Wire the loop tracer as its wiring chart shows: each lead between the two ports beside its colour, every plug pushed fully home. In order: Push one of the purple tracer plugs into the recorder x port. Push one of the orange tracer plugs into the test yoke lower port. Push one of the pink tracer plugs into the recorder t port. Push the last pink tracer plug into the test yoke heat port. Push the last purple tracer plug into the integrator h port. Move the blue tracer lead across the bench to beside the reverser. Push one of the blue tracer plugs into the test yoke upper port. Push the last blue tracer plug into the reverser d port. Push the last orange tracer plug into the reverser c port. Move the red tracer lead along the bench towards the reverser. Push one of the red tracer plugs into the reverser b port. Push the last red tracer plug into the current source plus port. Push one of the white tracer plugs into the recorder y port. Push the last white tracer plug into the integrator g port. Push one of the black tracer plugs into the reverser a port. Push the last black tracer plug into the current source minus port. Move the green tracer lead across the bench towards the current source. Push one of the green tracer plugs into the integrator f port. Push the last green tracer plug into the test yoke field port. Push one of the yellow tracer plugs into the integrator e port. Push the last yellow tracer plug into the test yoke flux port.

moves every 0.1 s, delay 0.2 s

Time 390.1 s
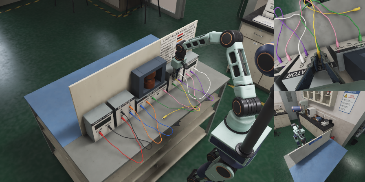C545 R573787572495600505425500434011e627670515

hold
R501500499500500500515
R501500499500500500513
hold
hold
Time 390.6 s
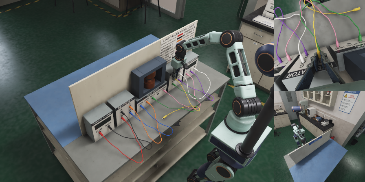C545 R573787572495600505425500434013e627670515

R501495498
R503484494500499500500
R504477485500495500500
R501484472501487501500
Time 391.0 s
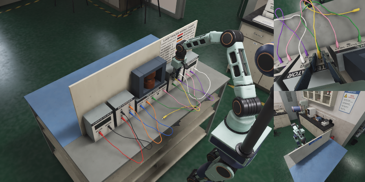C545 R573787572495600505425500434024e627669514

R497496463502480502500
R493506460502476502500
R490510461501474503500
R487512462501474503500
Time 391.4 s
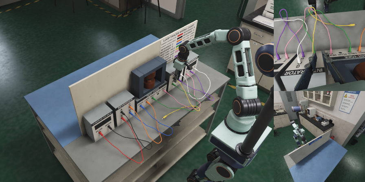C545 R573781559492600506442500419024e631661507

R485512463501473503500
R484512464500473503500
R486512465500474503500
R486512464500474503500e505507509
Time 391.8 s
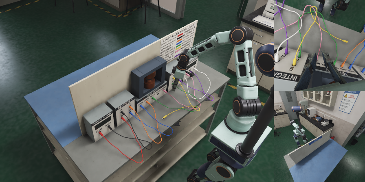C545 R567786542486599504479501402024e633658504

R485512464499473503500e504510512
R485513466499474504500
R485514465499474504500
R485514464498474503500
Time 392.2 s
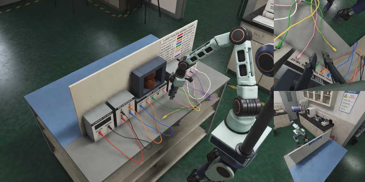C545 R561791527481598497519500402024e634661508

R485513467498475503500
R487513471498478502500
R490513477499483502500
R493517484499488502500
